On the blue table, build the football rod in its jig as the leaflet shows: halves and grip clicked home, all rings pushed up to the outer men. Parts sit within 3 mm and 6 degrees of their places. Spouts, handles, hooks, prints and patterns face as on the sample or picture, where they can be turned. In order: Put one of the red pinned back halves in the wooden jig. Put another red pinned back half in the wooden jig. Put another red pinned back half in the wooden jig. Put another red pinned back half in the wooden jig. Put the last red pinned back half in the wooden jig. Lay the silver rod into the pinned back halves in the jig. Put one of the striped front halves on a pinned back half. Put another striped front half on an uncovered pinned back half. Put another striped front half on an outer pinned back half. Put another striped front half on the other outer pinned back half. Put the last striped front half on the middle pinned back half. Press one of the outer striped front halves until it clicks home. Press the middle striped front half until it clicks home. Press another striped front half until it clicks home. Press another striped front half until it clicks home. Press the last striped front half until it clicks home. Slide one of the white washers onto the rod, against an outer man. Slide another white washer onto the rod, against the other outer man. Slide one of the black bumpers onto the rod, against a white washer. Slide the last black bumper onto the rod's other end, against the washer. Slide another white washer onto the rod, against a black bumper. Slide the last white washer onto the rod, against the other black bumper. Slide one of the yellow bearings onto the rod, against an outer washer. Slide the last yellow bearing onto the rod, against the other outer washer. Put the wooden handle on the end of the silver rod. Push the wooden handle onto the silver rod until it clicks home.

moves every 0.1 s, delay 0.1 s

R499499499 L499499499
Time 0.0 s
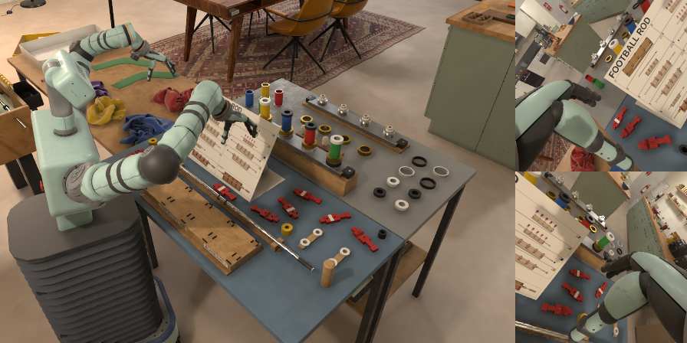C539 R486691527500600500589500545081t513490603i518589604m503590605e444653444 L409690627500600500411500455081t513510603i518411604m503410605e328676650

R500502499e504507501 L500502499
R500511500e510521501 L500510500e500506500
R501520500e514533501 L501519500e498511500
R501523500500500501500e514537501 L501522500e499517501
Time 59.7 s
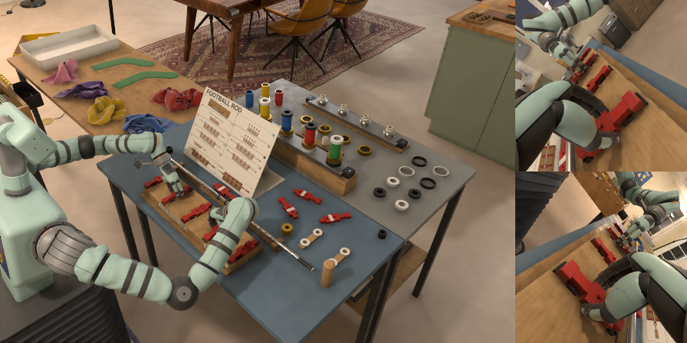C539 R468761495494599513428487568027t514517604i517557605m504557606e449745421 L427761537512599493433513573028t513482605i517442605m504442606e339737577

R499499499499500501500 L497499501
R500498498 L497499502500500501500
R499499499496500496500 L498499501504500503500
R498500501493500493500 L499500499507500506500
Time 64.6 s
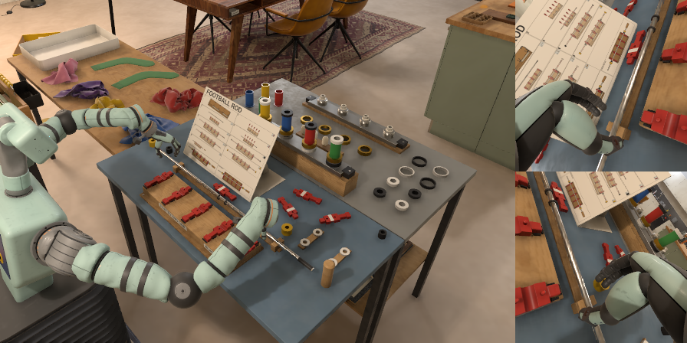C539 R509748480500600500528500596043t513512605i518567605m504567606e453732414 L415748580500600501403500476043t513488604i518433605m503433605e321718589

R519501493500516500500 L492502521500484500500
R519502493500516500500 L493502521500484500500
R519503493500515499500 L493503521500485500500
R518504493500514499500 L493505520500486500500
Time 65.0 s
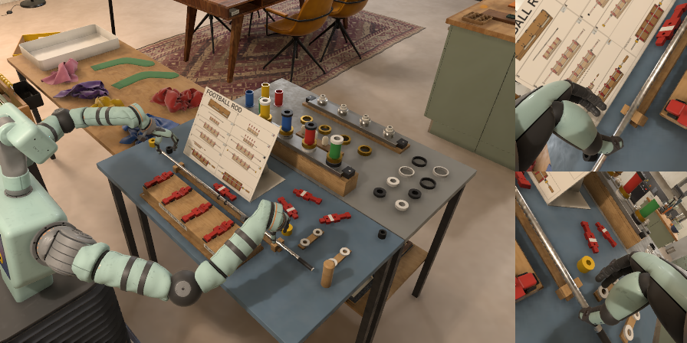C539 R519749477500600500551500586043t513512605i518567605m504567606e453731415 L413749590499600500412500453043t513488604i518433605m503433605e319717590

R517506494500514500500 L493507519500487499500
R516509494500513499500 L493510518500487500500
R515512494500512499500 L493514517501488500500
R510516495500509500500 L495516512501492500500
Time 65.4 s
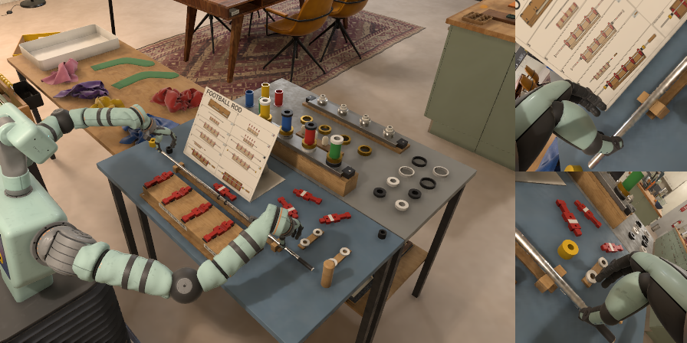C539 R528755474500600500569500572043t513512605i518567605m504567606e454731418 L410755599500600500424500435043t513488604i518433605m503433605e317718590

R505516497500505500500 L497516507500496500500
R502509499500502499500 L498510502500498500500
L498502500
R498498499
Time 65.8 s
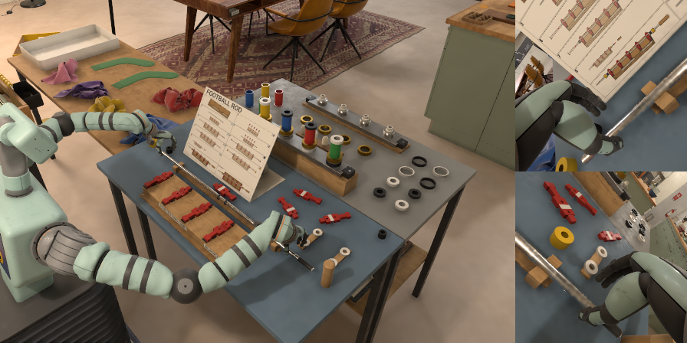C539 R530760473500600500573500569043t513512605i518567605m504567606e454733418 L409760601500600500427500431043t513488604i518433605m503433605e317720590

hold
hold
hold
R499508499500501500500t500505500i500495500m500494500 L500508499t500495500i500505500m500505500
R499517499 L501517498
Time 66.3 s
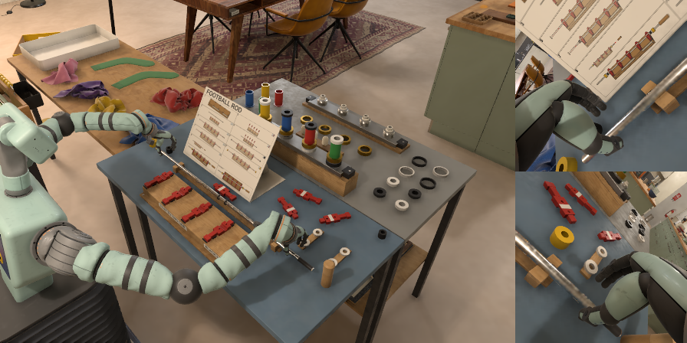C539 R530760473500600500573500569043t513512605i518567605m504567606e454733418 L409760601500600500427500431043t513488604i518433605m503433605e317720590

R499520499t500505500i500495500m500494500 L500520499t500495500i500505500m500505500
R498517500t500505500i500495500m500494500 L499517499t500496500i500505500m500505500
R498511500t500505500i500495500m500494500 L498511499500500499500t500496500i500504500m500505500
R498503500t500505500i500495500m500494500 L498504500i500504500m500505500
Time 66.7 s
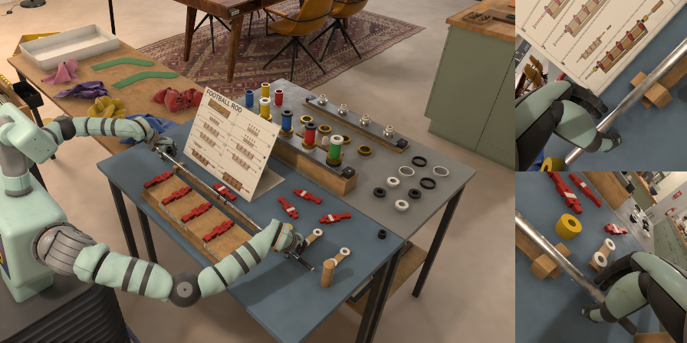C539 R530768473500600500573500568031t513517605i518561605m504560606e452737418 L410768600499600500427500431032t513483604i518439605m503438605e318725589

Rt500505500i500494500m500494500 Lt500496500i500504500m500505500
Rt500506500i500494500m500494500 Lt500496500i500504500m500505500
Rt500505500i500494500m500494500 Lt500496500i500504500m500505500
R499498500t500506500i500494500m500494500 Lt500496500i500504500m500505500
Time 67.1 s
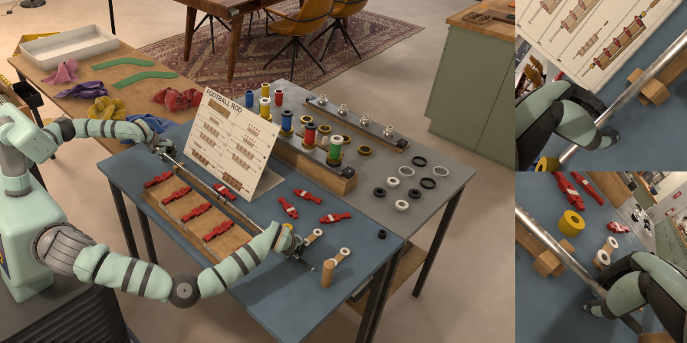C539 R530770473500600500573500568018t513523605i518554606m504553606e452737418 L410769600500600500427500431023t513479604i517444605m503445605e317726589

Rt500506500i500494500m500494500 Lt500496500i500504500m500505500
Rt500506500i500494500m500494500 Lt500496500i500505500m500505500
Rt500506499i500494499m500494499 Lt500496500i500505500m500505500
Rt500506499i500494499 Lt500496500i500505500m500505500
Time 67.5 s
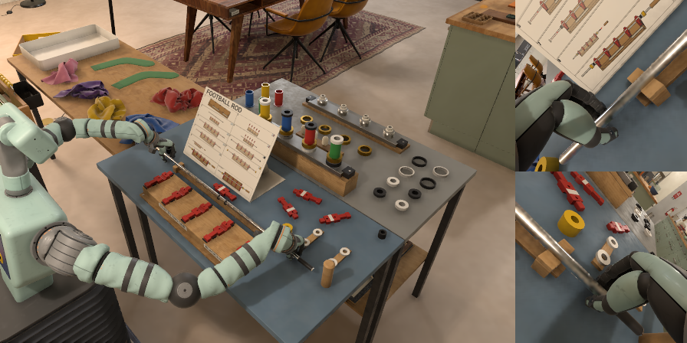C539 R530770473500600500573500568005t513530605i518547606m504546606e452737418 L410769600500600500427500431013t513475604i517448605m503451605e317726589

Rt500507498 Lt500495500i500505500m500505500
Rt502518493i499488495m500495497 Lt500495500i500505500m500505500
Rt503529485i498481490m501492495 Lt500495500i500505500
Rt504531482i498479488m501491494 Lt500499500i500503500m500501500
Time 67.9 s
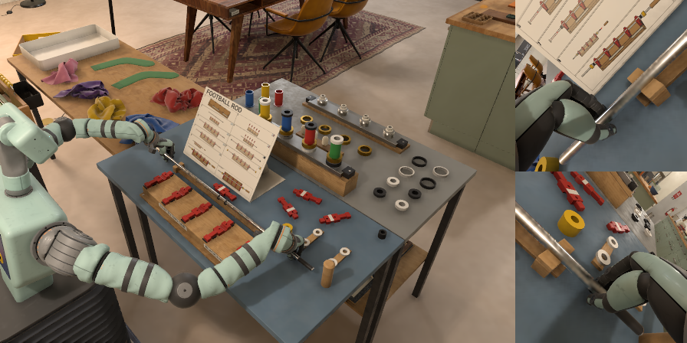C539 R530770473500600500573500568000t513533604i518544605m504541604e452737418 L410769600500600500427500431002t513470605i518454606m503457606e317726589

Rt504530483m500492495 Lt501488495i499509496m500504497
Rt504528484i498480489 Lt503476488i499517491m501507495
Rt504527485 Lt504469482i498521487m501510493
R497495499 Lt504472484i499519489m501508495
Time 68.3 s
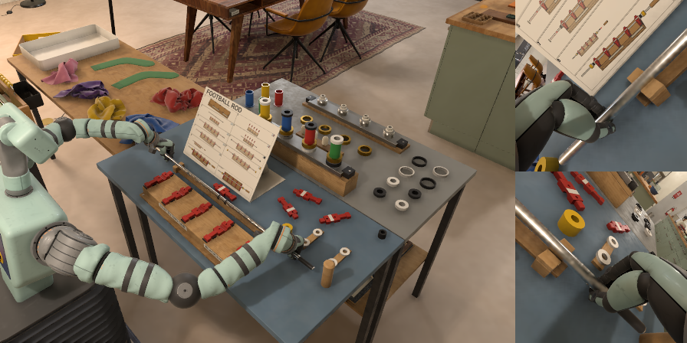C539 R530770473500600500573500568000t514536603i517543604m506539603e452737418 L410770600500600500427500431000t513467604i517457605m503459604e317726589

Lt504474486m500507496
Lt503476487
R498497500
hold
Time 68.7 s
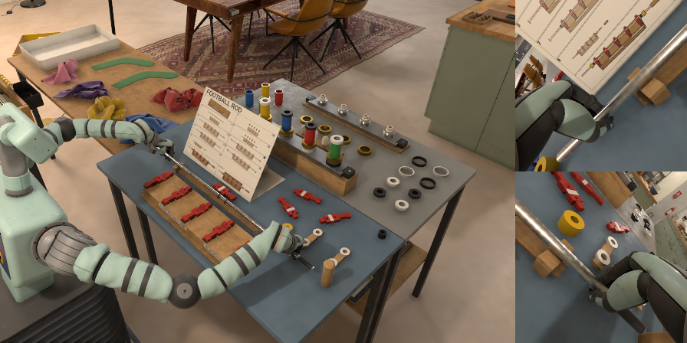C539 R530769473500600500573500568000t514536603i518543604m506539603e452737417 L410770601500600500427500431000t514464602i518458604m505461603e317726589

R498492500 L499493499
R498484500 L499484499
R497476500 L498477499
R495472498 L497473497
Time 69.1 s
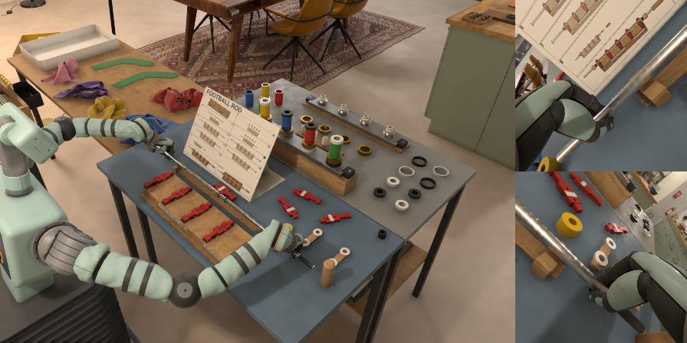C539 R530767473500600500573500568000t514536603i518543604m506539603e452736417 L410767601500600500427500431000t514464602i518458604m506462603e317725590

R491473494 L493473493
R486476489 L487476488
R481482484 L482482483
R477489480 L478488479
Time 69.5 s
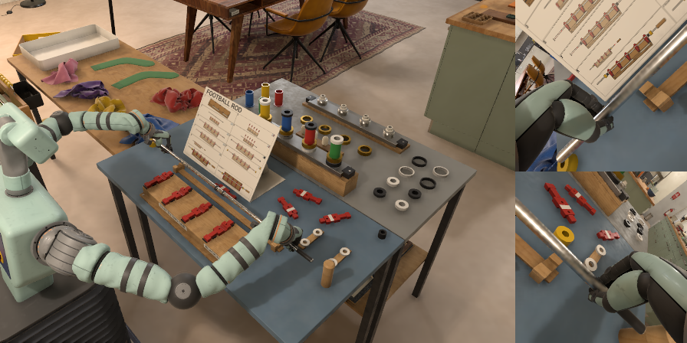C539 R527757470500600500573500568000t514536603i518543604m506539603e453732413 L407757598500600500427500431000t514464602i518458604m506462603e315719591

R475495478 L476494477
R474498478 L475498477
R476501480e487504475 L477502479
R480507483e488506481 L481507482
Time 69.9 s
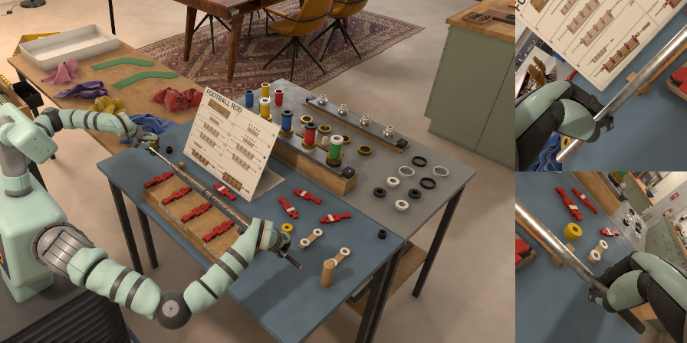C539 R517755461501600500573499568000t514536603i518543604m506539603e448732398 L397755589501600500427501431000t514464602i518458604m506462603e307717592

R486511488 L487511487
R492513494 L492513493
R496510498 L496510497
R497504500
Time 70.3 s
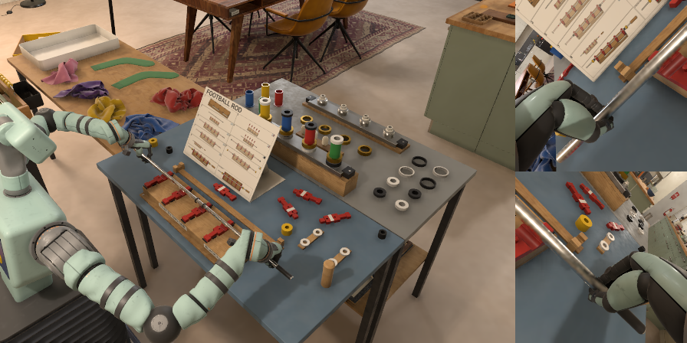C539 R511759456500600500573500568000t514536603i518543604m506539603e443734391 L392760583500600500427501431000t514464602i518458604m506462603e303718592

L499499499
hold
hold
L499498498
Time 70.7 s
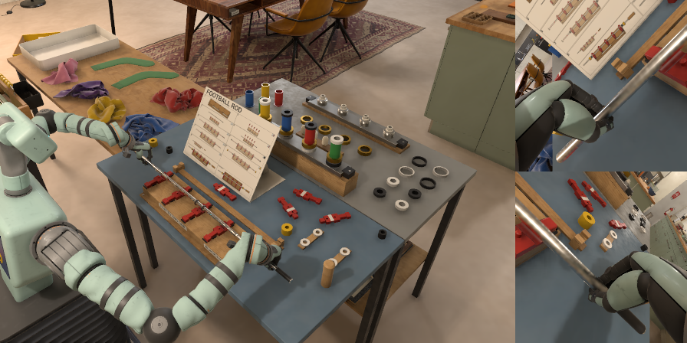C539 R511761456500600500573500568000t514536603i518543604m506539603e442735391 L391761583500600500427500431000t514464602i518458604m506462603e303719592

R499498500 L499499498
R499499499 L499500498
R498500499t502527485 L499501498i498519490
R497500500 L498501499
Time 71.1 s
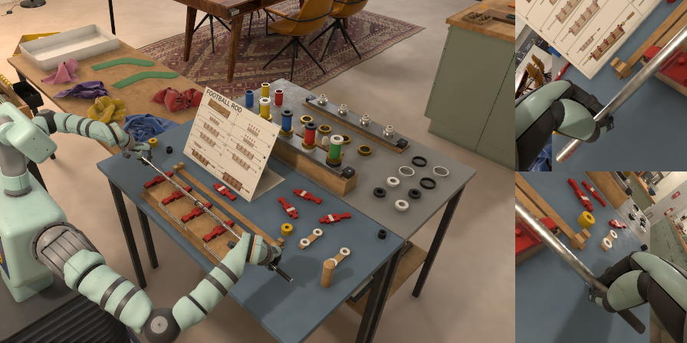C539 R511761455500600500573500568000t514536603i518543604m506539603e442735391 L391762583500600500427500431000t514464602i518458604m506462603e303719592

R497500501 L498501500
R498501501 L498501500i498519489
R498502500 L499502499
R499501500 L500502499
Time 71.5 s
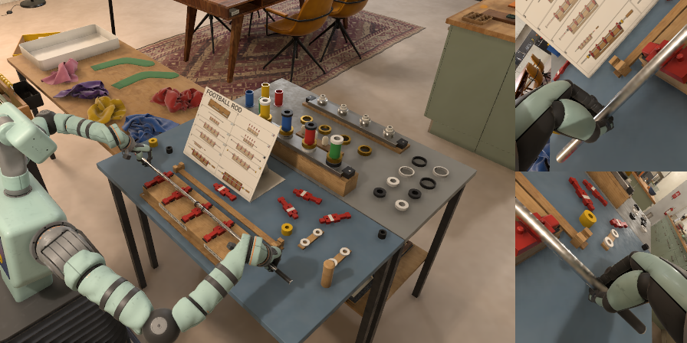C539 R511763456500600500573500568000t513536603i518543604m506539603e442736391 L391763583500600500427500431000t514464602i518457604m506462603e302720592

R499500500 L499501499
R498500500 L499500499
R498500500 L499500499
R498499500 L498500499
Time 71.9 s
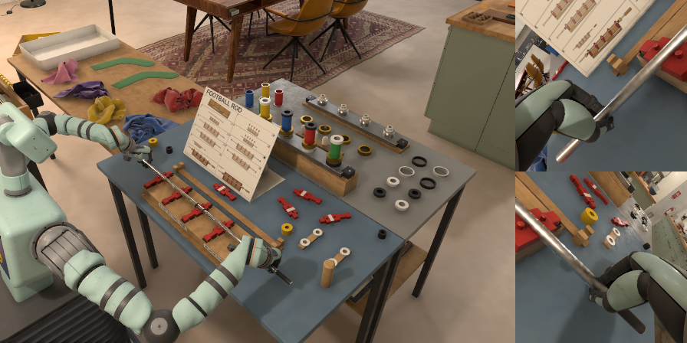C539 R511764455500600500573500568000t513536603i518543604m506539603e442737391 L391765583500600500427500431000t514464602i518458604m506462603e303721592

hold
Lt503475486i498518490
hold
Rt502521490i498484492m498495497 Lt502480490i498514493m499505497
Rt500507497i499494498m499498499 Lt501493497i499505498m499501499
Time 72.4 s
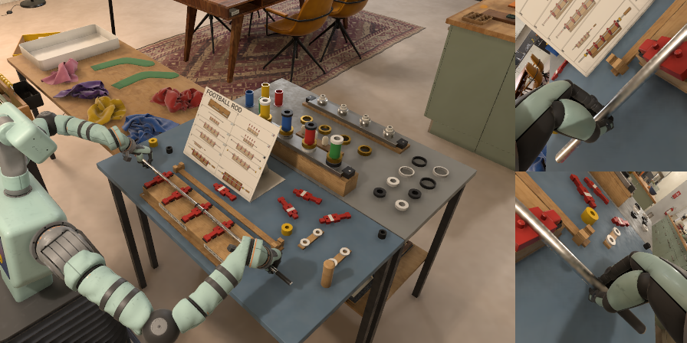C539 R511765455500600500573500568000t513536603i518543604m506539603e442737391 L391765583500600500427500431000t514464602i518458604m506462603e303721592

Rt500499500i500501500m500501500 Lt500501500i500499500m500499500
R498498500t500499500 Lt500501500
Rt500498500i500501499m501502500 Lt500502500i500499499m501498500
Rt500498500i500502500m502503500 L499498500t499502500i500499499m501497500
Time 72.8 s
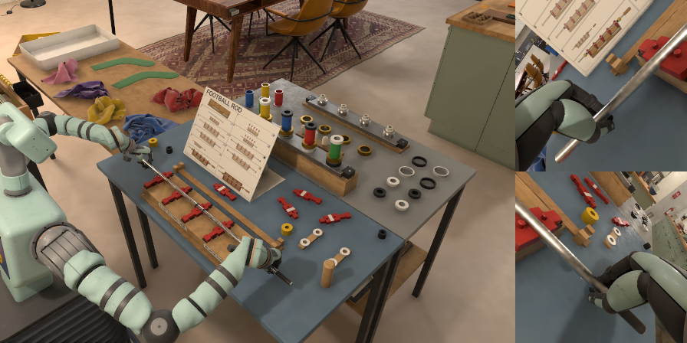C539 R511765455500600500573500568000t514534603i518545605m505540603e442737391 L391765583500600500427500431000t514466603i518455605m506461603e303721592

Rt499494500i500507500m502509501 Lt499507501i500494500m501490501
Rt499488501i500512501m501514502 Lt499514501i500487501m500484502
Rt499483501i500516501m500515502 Lt499518502i500483502m499484502
Rm498514501 Lt499513501i500487501m499486502
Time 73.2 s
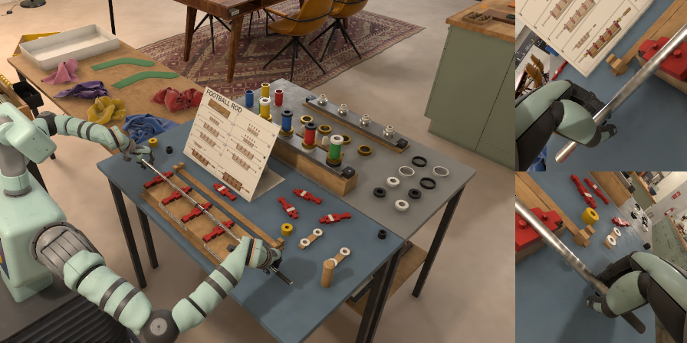C539 R511765455500600500573500568013t513526604i518553605m507550604e442737391 L391765583500600500427500431014t514474604i518447605m506449604e303721592

Rm498510501 Lm498490501
Ri500503500m498507500
Rm498503500 Lm498497500
Lt500501500
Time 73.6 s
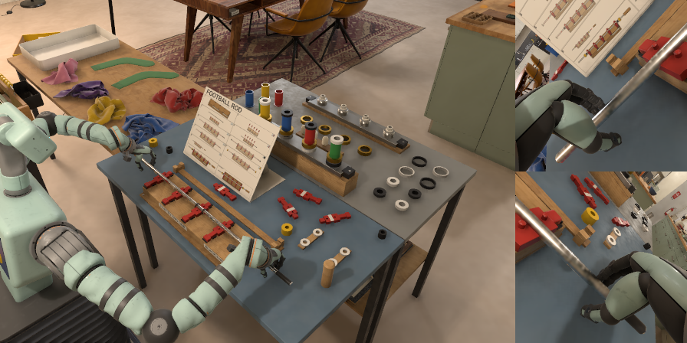C539 R511765455500600500573500568035t513516604i518563606m505563605e442737391 L391765583500600500427500431035t513484604i518437605m504437605e303721592

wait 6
R499497500
hold
hold
L498498500
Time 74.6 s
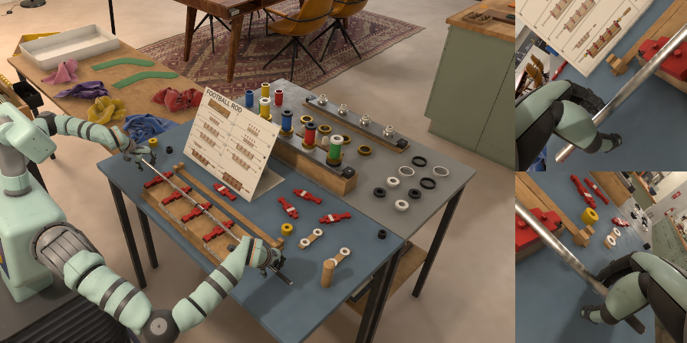C539 R511765456500600500573500568036t513515604i518563606m504563605e442737391 L391765583500600500427500431036t513485604i518437605m503437605e303721592

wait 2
R498498500
R498493500 L499492499t500506500i499494500m500494500
R499485500 L500481499t500510500i499489500m500490500
R499475499 L501467498
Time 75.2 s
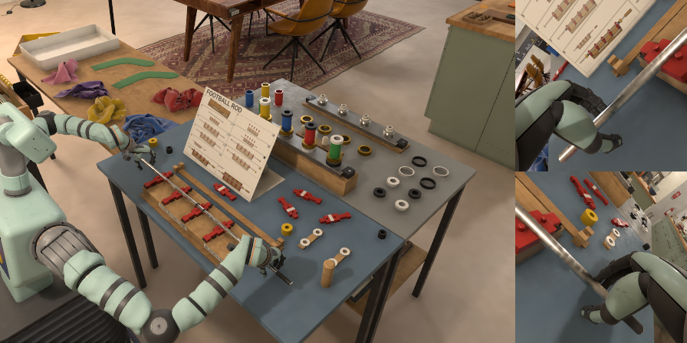C539 R511763456500600500573500568036t513515604i518563606m504563605e442737391 L391763583500600500427500431041t513487604i518434605m503434605e303720592

R498465499 L502455495500499500500
R498459500 L506452488500497500500
R499455500 L511455481500494500500
R499456500e508477506 L514466478500493500500
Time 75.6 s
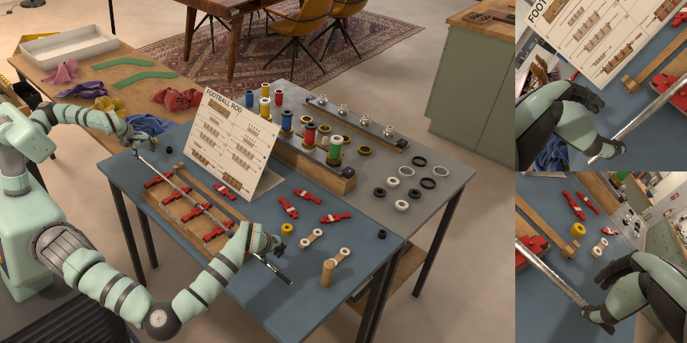C539 R511748456500600500573500568036t513515604i518563606m504563605e444729390 L394745579500600500430500429055t513494604i517426605m503427605e307710592

R499459499e507481507 L513481480500494500500
R499466500 L509492486500496500500
R498474500 L503496493
R497483500
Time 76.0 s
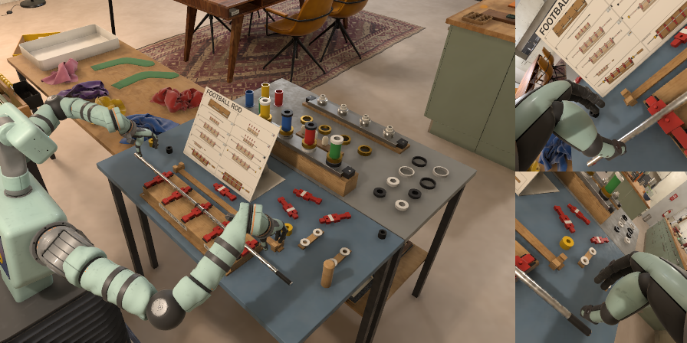C539 R512732456500600500573500568036t513515604i518564606m504563605e447719392 L399737572500600500435500424056t513495604i517426605m503427605e318703590

hold
L498499500
R499499499
hold
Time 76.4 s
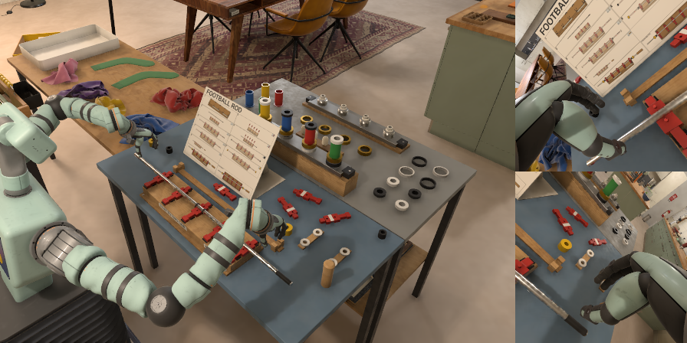C539 R511730456500600500573500568036t513515604i518564606m504563605e447717393 L399737572500600500435500424056t513495604i517426605m503427605e318702590

hold
hold
R498499500
hold
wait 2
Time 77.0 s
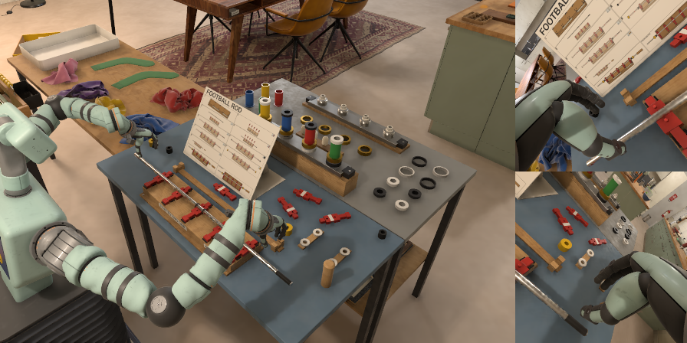C539 R511730455500600500573500568036t513515604i518564606m504563605e447717393 L399737572500600500435500424056t513495604i517426605m503427605e318702590

B501498500
B503492500
B506485500
B510477500
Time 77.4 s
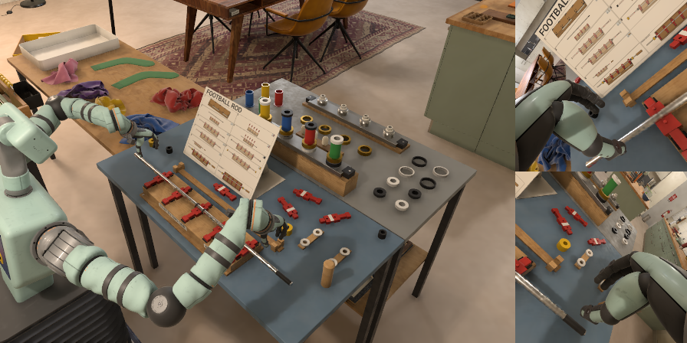C539 R512729455500600500573500568036t513515604i518564606m504563605e448717392 L400737571500600500435500424056t513495604i517426605m503427605e319702589

R503501498 B513468500
B516461500
B518455500
B521450500
